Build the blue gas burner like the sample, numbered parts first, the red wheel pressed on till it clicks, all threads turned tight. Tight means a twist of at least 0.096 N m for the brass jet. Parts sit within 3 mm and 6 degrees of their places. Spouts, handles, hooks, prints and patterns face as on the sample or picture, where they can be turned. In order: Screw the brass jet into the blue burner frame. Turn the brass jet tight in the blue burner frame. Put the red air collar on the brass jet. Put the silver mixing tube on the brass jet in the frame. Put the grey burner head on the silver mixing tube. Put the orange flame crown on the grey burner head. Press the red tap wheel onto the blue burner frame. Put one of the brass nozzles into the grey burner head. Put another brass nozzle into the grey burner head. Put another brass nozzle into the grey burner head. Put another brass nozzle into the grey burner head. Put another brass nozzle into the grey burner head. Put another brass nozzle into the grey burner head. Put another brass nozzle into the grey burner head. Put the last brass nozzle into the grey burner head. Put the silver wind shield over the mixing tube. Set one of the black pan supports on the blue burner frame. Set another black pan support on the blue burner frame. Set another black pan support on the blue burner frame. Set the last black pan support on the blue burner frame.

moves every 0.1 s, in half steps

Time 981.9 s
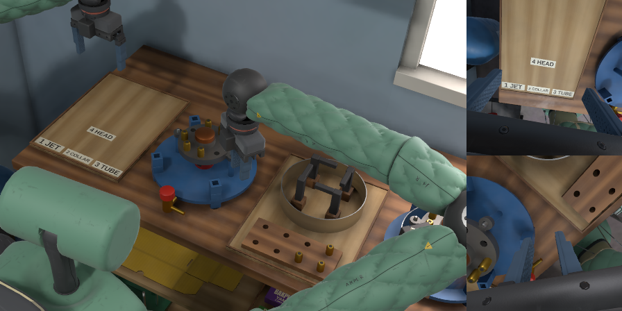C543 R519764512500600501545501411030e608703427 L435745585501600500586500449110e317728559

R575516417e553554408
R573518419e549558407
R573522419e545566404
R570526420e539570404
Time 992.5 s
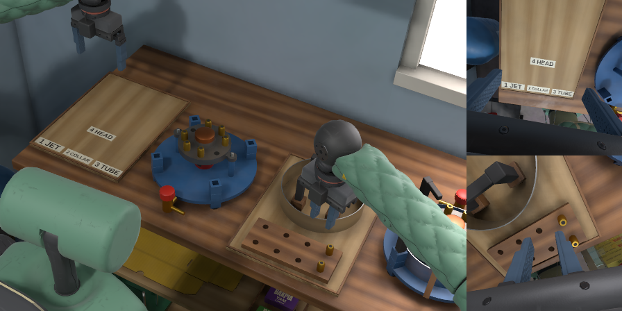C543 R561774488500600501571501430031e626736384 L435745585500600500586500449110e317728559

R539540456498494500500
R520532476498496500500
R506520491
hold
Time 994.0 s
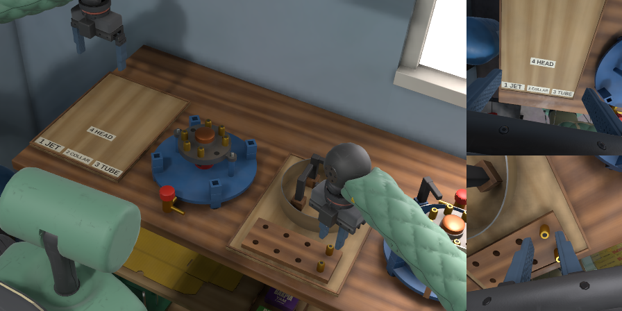C543 R565783484500600500573500431031e628745376 L435745585500600500586500449110e317728559

R500538500
R499532498
R499520498e501502502
R499508498
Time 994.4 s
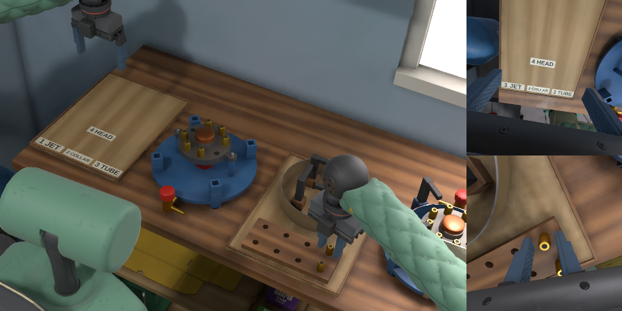C543 R565790484500600500573500431031e628748376 L435745585500600500586500449110e317728559

R498500500
hold
R498498500500500500470
hold
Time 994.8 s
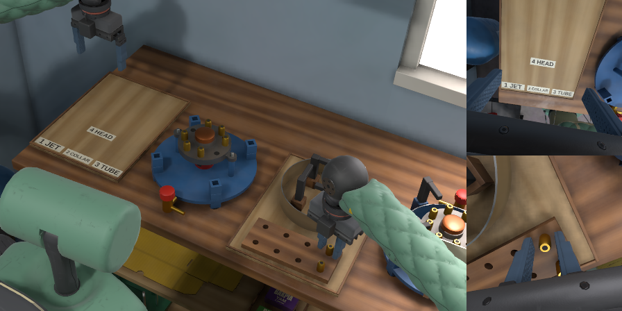C543 R565791484500600500573500431018e628748376 L435745585500600500586500449110e317728559

hold
hold
R500488498
R500470498
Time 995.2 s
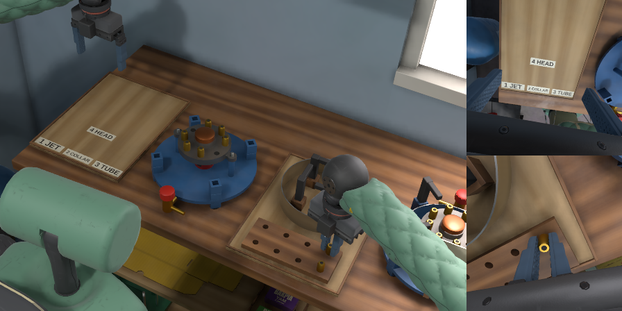C543 R566789484500600500573500431015e628747376 L435745585500600500586500449110e317728559

R493454504500498500500
R480442514500494498500
R466438529500488498500e491444553
R450436548500484500500e488430575
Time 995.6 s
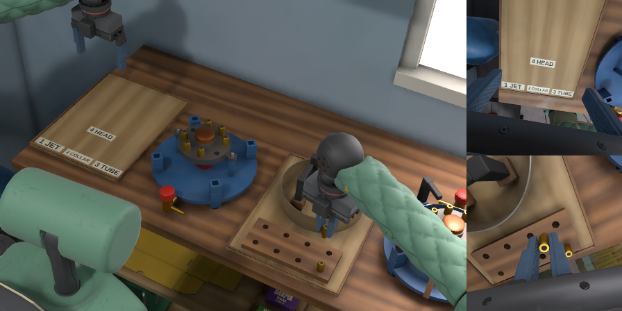C543 R561778489500600500577500436015e627740382 L435745585500600500586500449110e317728559

R437442557500482500500e485428591
R430448561500482500500e481430598
R429452563500480500500e476436601
R429456565502480500500e472442600
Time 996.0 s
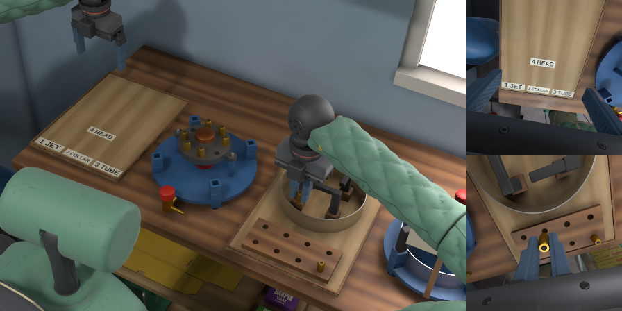C543 R546767503501600499585499448015e623725401 L435745585500600500586500449110e317728559

R427460567501478502500e468446601
R427464567502478500500e465452603
R427468567500478500500e461458604
R427470567500478500500e457462603
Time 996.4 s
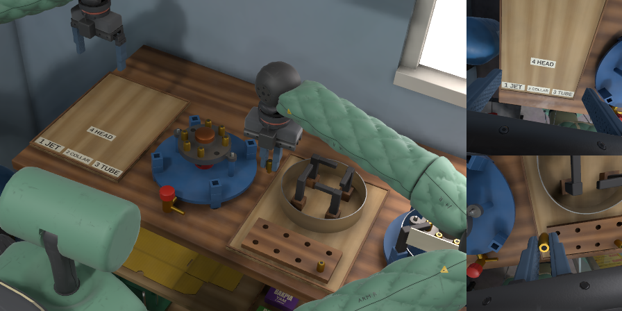C543 R531760518500600499593499462015e615713422 L435745585500600500586500449110e317728559

R427472567502478500500e456470600
R426476569502476500500e454474600
R426480569502476500500e449478601
R424482570500478500500e445480600
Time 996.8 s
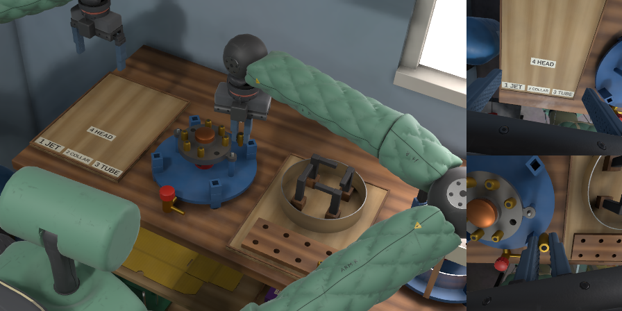C543 R515755534501600500598499479015e605706442 L435745585500600500586500449110e317728559

R424488570500480500500e443488600
R424494568502480500500e444496596
R424502568501480502500e442502595
R429514567501482502500e443508591
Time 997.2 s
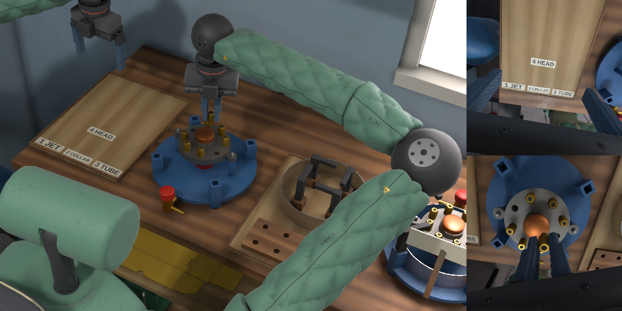C543 R500755547500600500600500492015e593704462 L435745585500600500586500449110e317728559

R439528557502484500500e452516583
R453544542502486500500e465524568
R474546523502490500500
R488536507500494500500
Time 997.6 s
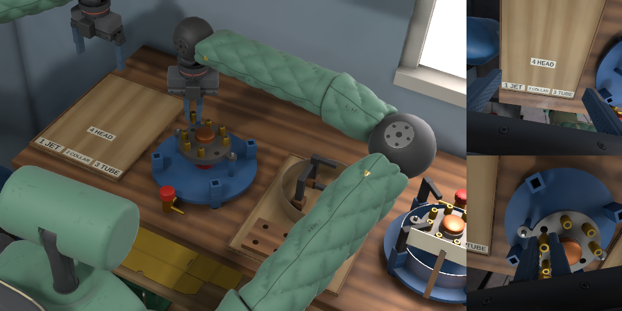C543 R490765558500600500600500502015e585707475 L435745585500600500586500449110e318728559

R498518500
R500506498
hold
hold
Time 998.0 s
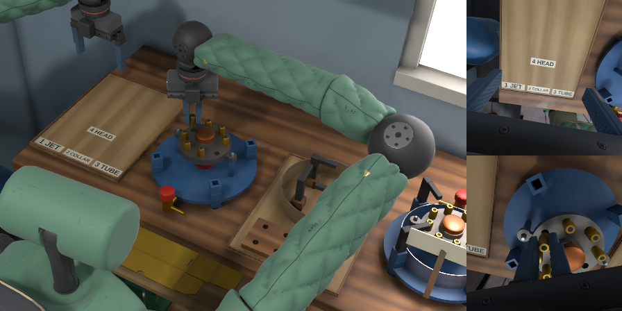C543 R489766558500600500600500503015e585708476 L434745585500600500586500449110e317728559

hold
R501498496
hold
R503498495
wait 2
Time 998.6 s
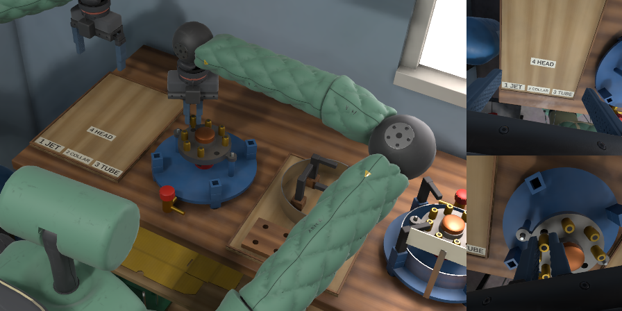C543 R490767558500600500600500503015e586708476 L435745585500600500586500449110e317728559

hold
R501498496
R501502496502500500500
R501506496
R500508498
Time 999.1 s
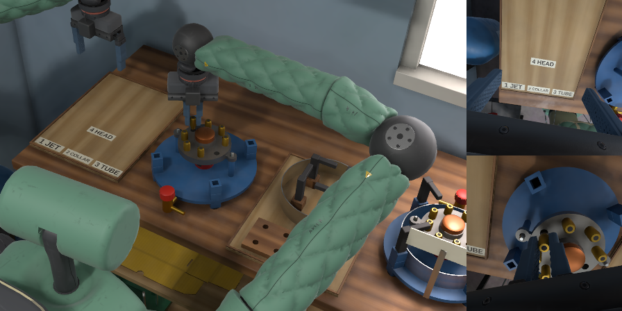C543 R490768557500600500600500503015e586709476 L435745585500600500586500449110e317728559

R500506498
R500506498
R501506496
R501508496
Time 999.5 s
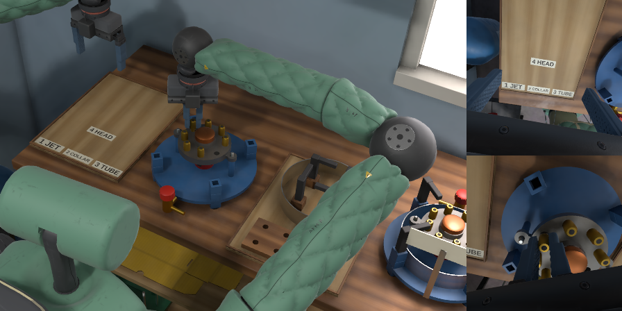C543 R490770557500600500600500503015e587710476 L435745585500600500586500449110e317728559

R502506499
R500506498
R500504498
R501502496e497504505
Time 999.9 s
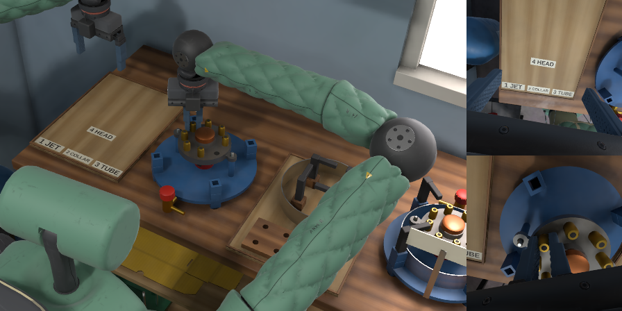C543 R490771557500600500600500503015e587711477 L435745585500600500586500449110e317728559

Re497502505
hold
hold
R500498498500500500510
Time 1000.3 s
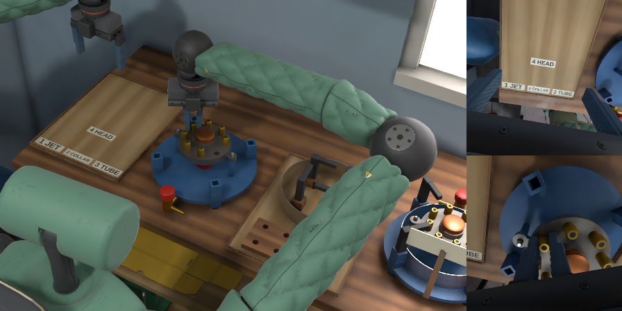C543 R490771557500600501600500503015e587710476 L435745585500600500586500449110e318728559

R500498498500500500509
hold
hold
R501490496
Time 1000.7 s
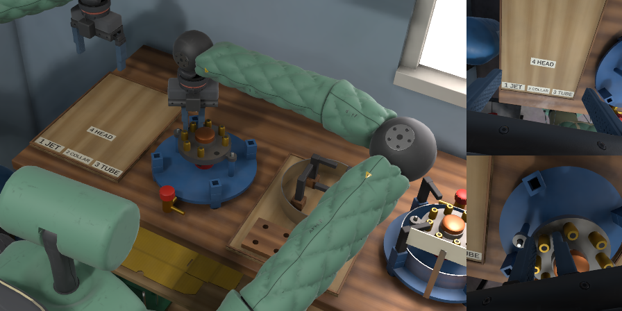C543 R490772557500600500600500503024e587710476 L435745585500600500586500449110e318728559

R501472496
R507458489500500500507
R521458474
R540464452e531494456
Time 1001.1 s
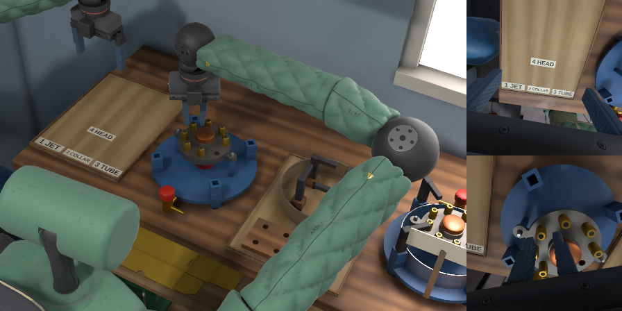C543 R492765555500600500600500503031e588708473 L434745585501600500586500449110e318728559

R558474429e551500434
R569484418e561510424
R575492411e565520419
R575496411e563524414
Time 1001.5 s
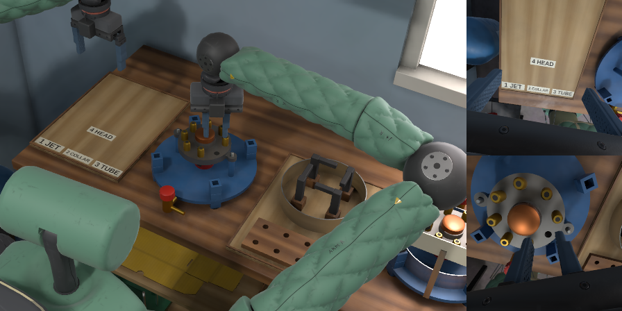C543 R505762539500600501600500503031e600708456 L435745585500600500586500449110e318728559

R573502410e562528414
R572504412e558532413
R572506412e557538409
R572510412e551542405
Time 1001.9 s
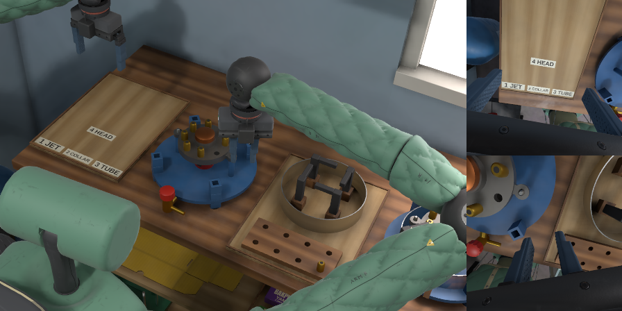C543 R520763521500600501600500503031e613714435 L435745585500600500586500449110e317728559

R572512412e548544400
R572512414e544548401
R572514414e540554401
R572518414e537560398
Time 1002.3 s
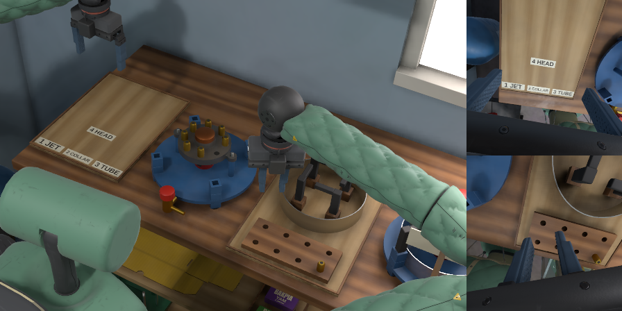C543 R535766502500600501600500503031e622724412 L435745585501600500586500449110e317728559

R572520412e531566394
R569524416e525568393
R569528418e519572394
R566534421e512574398
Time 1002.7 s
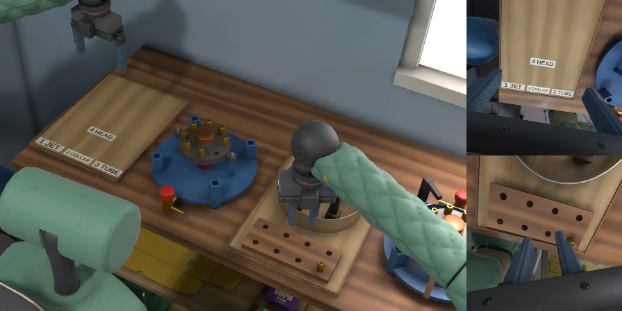C543 R550772484500600501600500503031e627739387 L435745585500600500586500449110e317728559

R555538431e507570411
R541538448e501556436
R523530473
R509522488
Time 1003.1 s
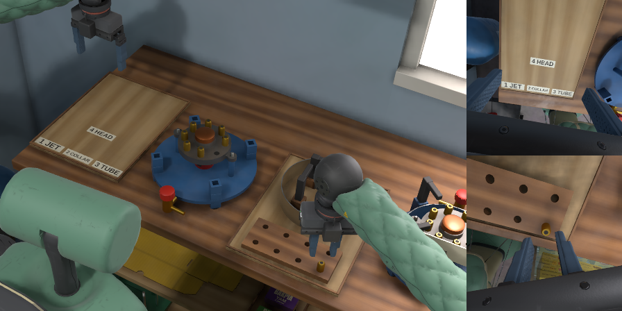C543 R560780473500600501600500503031e628751371 L435745584500600500586500449110e317728559

hold
hold
hold
hold
hold
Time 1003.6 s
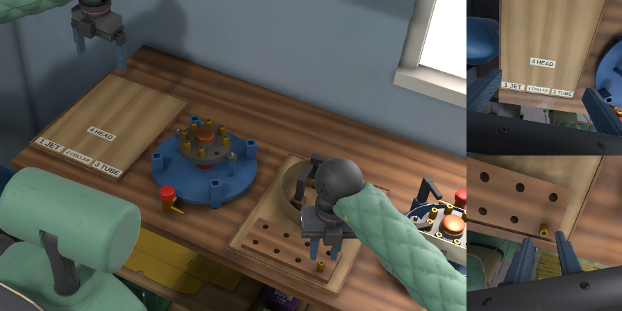C543 R560781473500600500600500503031e628752370 L435745585500600500586500449110e317728559

R498496501
hold
hold
hold
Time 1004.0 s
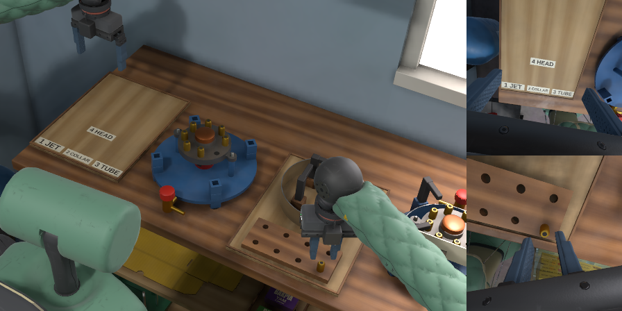C543 R560781473500600500600500503031e628752371 L435745585500600500586500449110e317728559

R499508498
R499522498
R500534500
R500538500
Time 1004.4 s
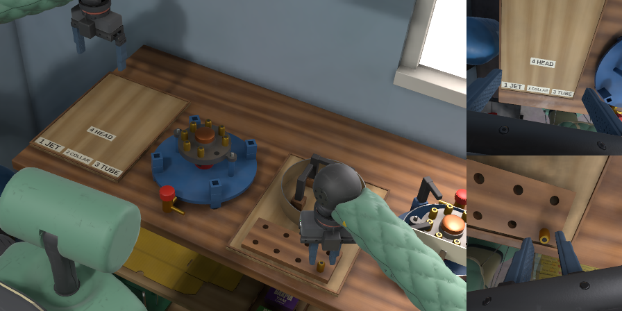C543 R560787473500600500600500503031e628754370 L435745585500600500586500449110e317728559

R499532498
R499520498
R498508500
hold
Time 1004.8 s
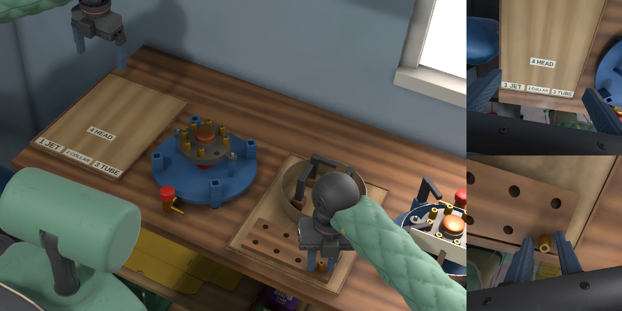C543 R560791473500600500600500503031e628756370 L435745585500600500586500449110e317728559

hold
R499498498500500500470
hold
hold
hold
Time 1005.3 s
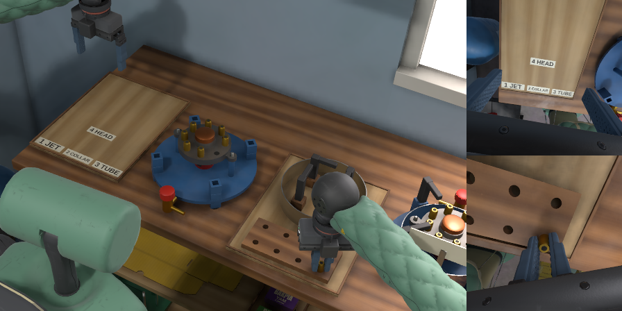C543 R560791473500600500600500503015e628756370 L435745585500600500586500449110e317728559

R500494500
R500480500
R498462501e500480510
R488448507e498466524
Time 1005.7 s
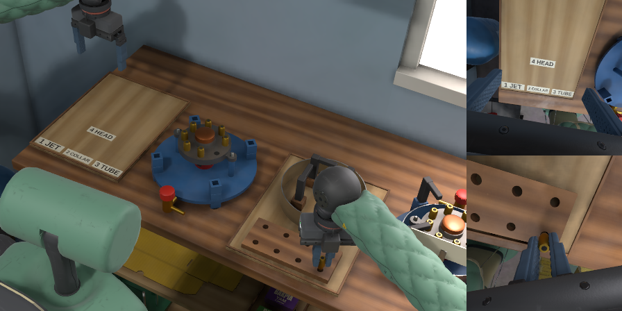C543 R560786474500600500600500503015e628754370 L435745585500600500586500449110e317728559

R476440521e500454545
R461440542e498440576
R447444559e495428598
R436452569e491424609
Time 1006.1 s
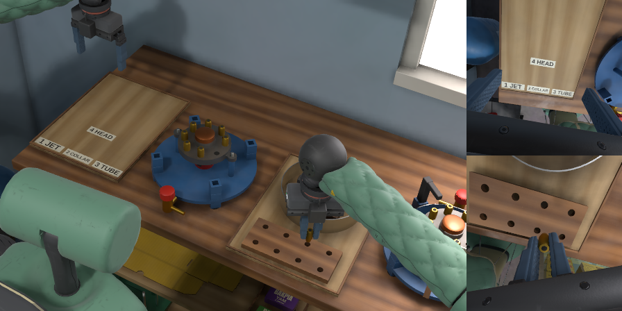C543 R551774484500600500600500503015e628742384 L435745585500600500586500449110e317728559

R434458571e486432612
R436466571e480438608
R436472571e475442607
R433474573e470446608
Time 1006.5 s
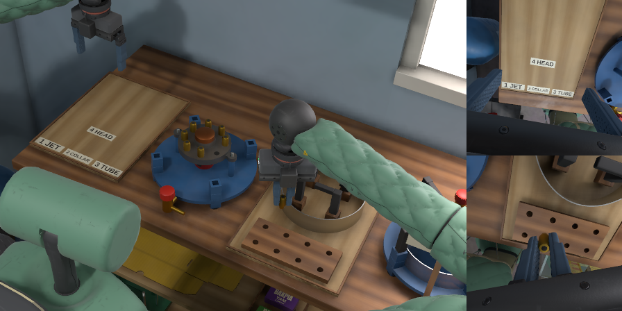C543 R537768500500600500600500503015e624727406 L435745585500600500586500449110e317728559

R433476575e466452607
R433478575e462458606
R433482573e459462601
R433484573e456466600
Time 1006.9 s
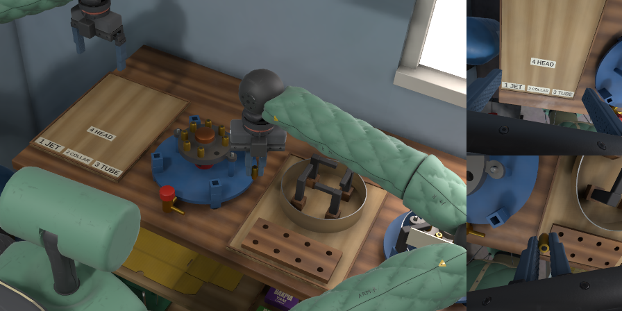C543 R523764516500600499600500503015e616717428 L435745585500600500586500449110e317728559

R433488573e454472598
R435492573e450476597
R435496573e449480595
R444502563e453490584
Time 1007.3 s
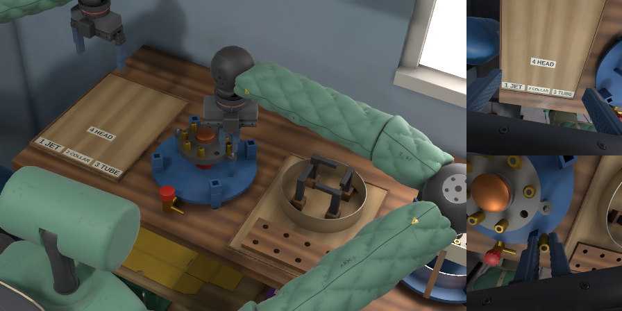C543 R509763533500600500600500503015e605710448 L435745585500600500586500449110e317728559

R455510551e463498567
R475514529
R489516512
R498508500
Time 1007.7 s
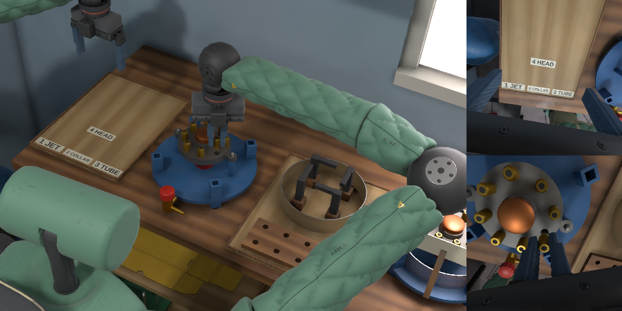C543 R504766539500600500600500503015e600710457 L435745585500600500586500449110e318728559

hold
hold
R500498498
hold
hold
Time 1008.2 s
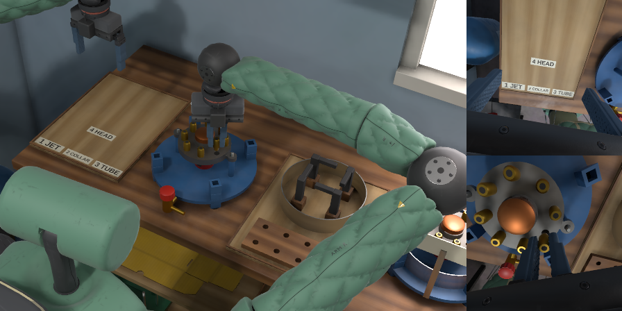C543 R504766539500600500600500503015e600710457 L434745585500600500586500449110e317728559

R503498497
R503498495
hold
hold
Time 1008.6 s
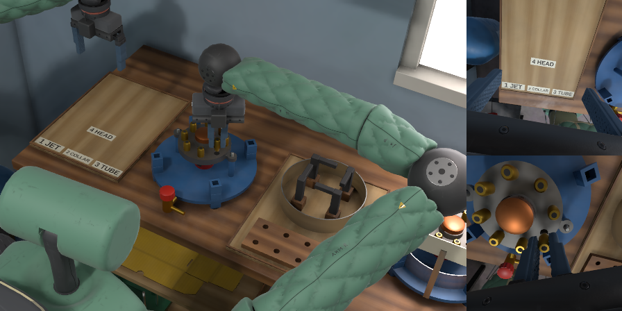C543 R504767538500600500600500503015e600710457 L435745585500600500586500449110e317728559

hold
R500500498
R500504498
R500506498502500500500
R501506496
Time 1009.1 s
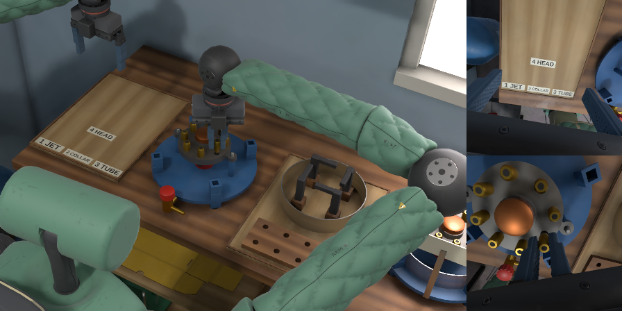C543 R504768539500600500600500503015e601711457 L435745585500600500586500449110e317728559

R501508496
R500508498
R500508498
R500506498
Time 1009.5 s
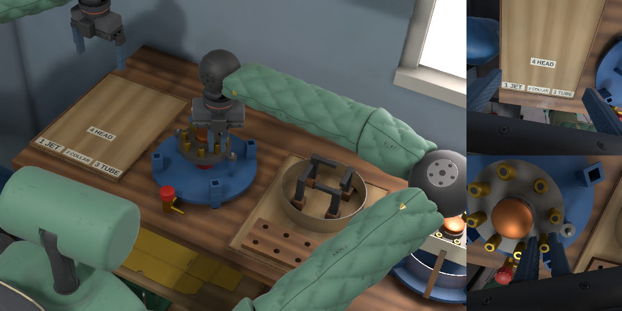C543 R504770538500600501600500503015e601712458 L435745585500600500586500449110e317728559

R501506496
R501506496
R500506498
hold
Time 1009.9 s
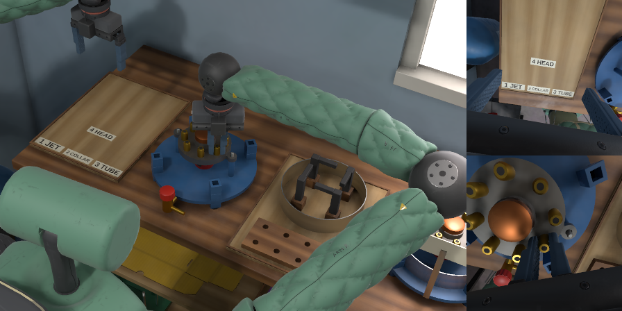C543 R504772538500600501600500503015e602713458 L435745585500600500586500449110e317728559

hold
hold
R500500498502500500510
R500500498502500500509
hold
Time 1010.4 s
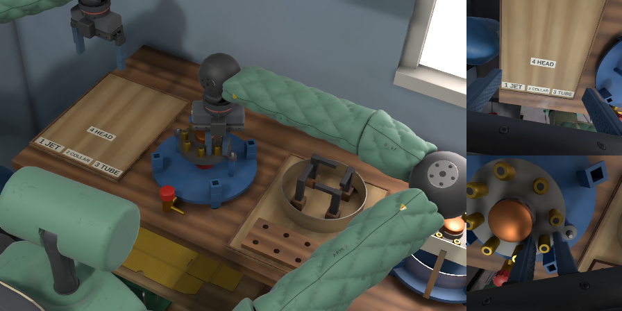C543 R504772538500600501600500503025e602713458 L435745585500600500586500449110e317728559

hold
R501486496e495496503
R501468496e492488500
R510458494500500500495e497490493
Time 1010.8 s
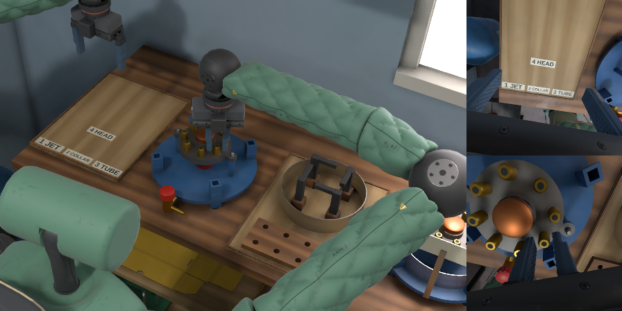C543 R504768538500600501600500503019e601711457 L435745585500600500586500449110e317728559

R527460492500502500500
R551472485500506500500
R575486479500508500500e536520453
R590500474500510500500e542526442
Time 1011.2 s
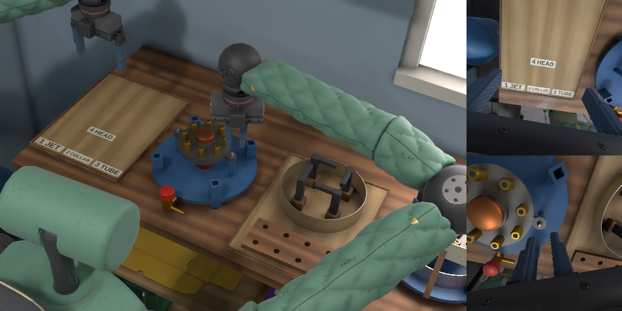C543 R517764535500600501600500498019e606712448 L435745585500600500586500449110e318728559

R593512473500512500500e542534442
R592524475498512500500e542540444
R588534476498512500500e541544448
R577542479500510500500e535542457
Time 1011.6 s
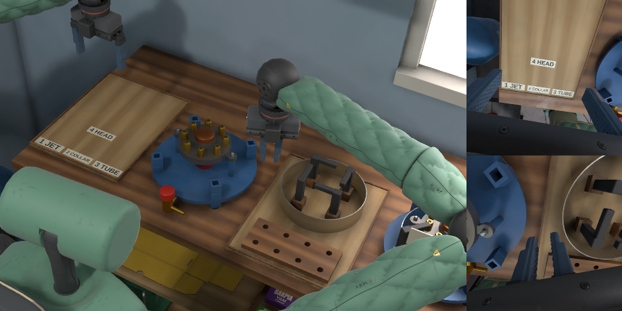C543 R535770530500600500599500490019e615719434 L435745585500600500586500449110e317728559

R555546484500508500500
R533542489500506498500
R518532494
R505516497500502500500
